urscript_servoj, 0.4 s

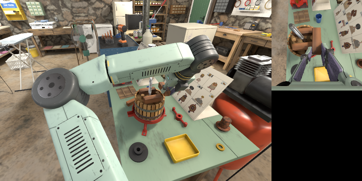R joints -66 113 66 118 90 98 -86, 703 68 252, 44 29 -85, 53 -85 -2, 27. Torso joints 597. Base. Camera 237 33 563, 75 31 -58, 38 -92 0
servoj([-1.1523, 1.9776, 1.1566, 2.0572, 1.5791, 1.7184, -1.5026])
rq_move(198)
set_torso([0.597])
set_base([0.000, 0.000, 0.0000])

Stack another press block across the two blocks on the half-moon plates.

servoj([-1.1790, 1.9715, 1.1806, 2.0292, 1.6510, 1.7221, -1.5495])
rq_move(254)
set_torso([0.598])
